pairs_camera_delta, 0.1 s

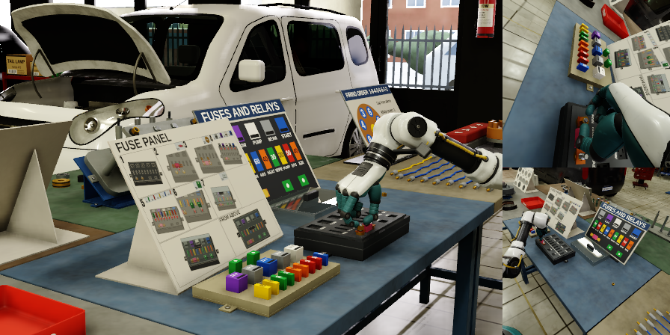R 228 126 1446, -1 98 20, -81 11 -57, 7, tips 17 32 107, 18 63 108, 6 43 73, -10 41 64, -22 39 58. Base. Camera 457, 1 -98 -19

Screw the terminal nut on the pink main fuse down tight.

position x=+0 y=-1 z=-1 rotation rx=-0.4 ry=-29.1 rz=-5.8 grip=+1 thumb thumb_x=+0 thumb_y=+0 thumb_z=+0 index index_x=+0 index_y=-1 index_z=+0 middle middle_x=+0 middle_y=+0 middle_z=+1 ring ring_x=+0 ring_y=+0 ring_z=+2 little little_x=+0 little_y=+0 little_z=+2 | base forward=+0 left=+0 turn_left=+0.0
